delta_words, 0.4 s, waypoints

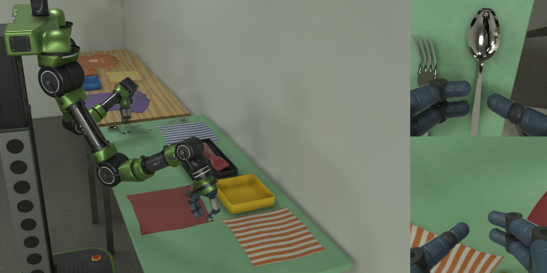R 22 870 1223, 0 100 0, -77 0 64, 22, tips 0 -20 145, 12 19 147, -12 19 147. L -421 972 2236, -7 100 -3, -42 0 91, 16, tips 0 17 128, 12 -16 130, -12 -16 130. Base. Camera 1014, 1 43 90, 100 -3 0

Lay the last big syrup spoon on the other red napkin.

R right 0 close 1t500500500i500500500m500500500 L left 4 down 34 near 1 tipnear 2 tipleft 4 open 1t500500501i500500500m500499500
